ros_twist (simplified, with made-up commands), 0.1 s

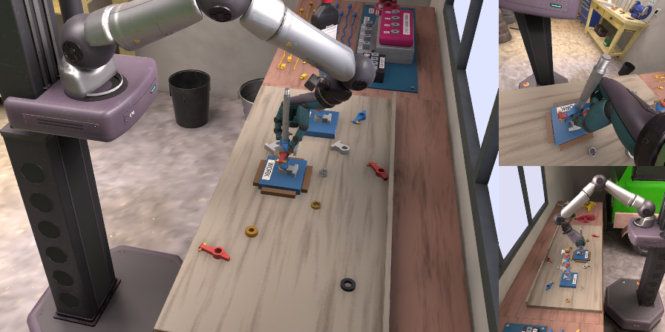R 479 97 139, -21 -30 -93, -81 58 0, 17, tips 15 25 124, 16 69 125, 7 44 64, -10 42 57, -22 41 52. Base. Camera 661 -987 864, -20 78 -59, 97 24 0

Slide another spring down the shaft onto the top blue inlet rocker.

twist: {linear: {x: 0.000, y: 0.000, z: 0.000}, angular: {x: 0.00, y: 0.00, z: 0.00}}
gripper: {position: 0.019}
thumb: {thumb_x: 0.000, thumb_y: 0.000, thumb_z: 0.000}
index: {index_x: 0.000, index_y: 0.000, index_z: 0.000}
middle: {middle_x: 0.000, middle_y: 0.006, middle_z: 0.021}
ring: {ring_x: 0.000, ring_y: 0.014, ring_z: -0.003}
little: {little_x: 0.009, little_y: -0.016, little_z: 0.029}
cmd_vel: {linear: {x: 0.000, y: 0.000}, angular: {z: 0.00}}
